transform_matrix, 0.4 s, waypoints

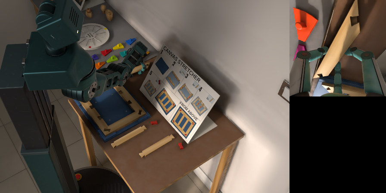R 299 536 16, 0 0 -100, 38 -93 0, 46, tips 0 -37 153, 24 14 151, -25 15 151. Base. Camera 244 -859 1457, 5 64 -76, 100 -8 0
matrix: 0.927 0.375 0.001 0.299 0.375 -0.927 0.004 0.536 0.002 -0.003 -1.000 0.016; gripper: 0.046; thumb: 0.000 -0.037 0.153; index: 0.024 0.014 0.151; middle: -0.025 0.015 0.151
base: 0.000 0.000 0.000

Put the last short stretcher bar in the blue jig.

matrix: 0.927 0.375 0.001 0.299 0.375 -0.927 0.004 0.536 0.002 -0.003 -1.000 0.038; gripper: 0.032; thumb: 0.000 -0.026 0.150; index: 0.020 0.010 0.150; middle: -0.022 0.011 0.150
